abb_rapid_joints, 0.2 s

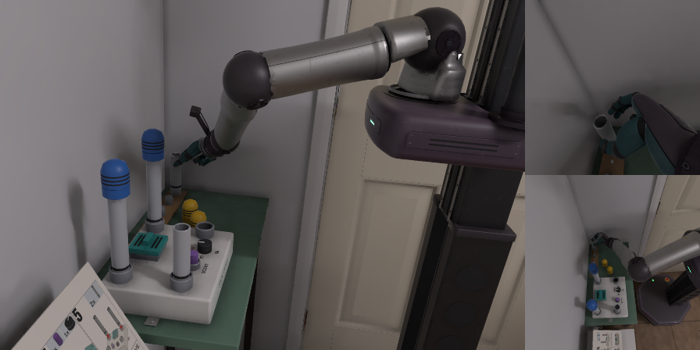R joints -18 104 -56 82 18 -17 135, 623 -304 124, 75 -10 -65, -13 -99 0, 49, tips 15 15 124, 24 78 125, 7 79 125, -10 40 66, -21 39 59. Torso joints 842. Base. Camera 295 868 584, 7 -92 -38, -99 -10 8
MoveAbsJ [-17.5,104.5,-55.9,81.6,18.3,-17.3,135.3], vmax, fine, tool0;
g_MoveTo 48.8;
Set_thumb [15.1,14.8,124.2];
Set_index [23.8,78.5,125.4];
Set_middle [6.5,78.6,124.9];
Set_ring [-10.0,40.0,65.9];
Set_little [-21.2,39.4,59.2];
Set_torso [841.6];
Set_base [0.0,0.0,0.0];

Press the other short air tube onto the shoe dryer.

MoveAbsJ [-16.7,105.8,-57.0,77.8,19.7,-14.8,134.7], vmax, fine, tool0;
g_MoveTo 49.0;
Set_thumb [15.2,14.5,124.2];
Set_index [23.8,78.9,124.6];
Set_ring [-10.1,39.9,65.5];
Set_little [-21.6,39.4,58.5];
Set_base [0.1,0.2,0.0];
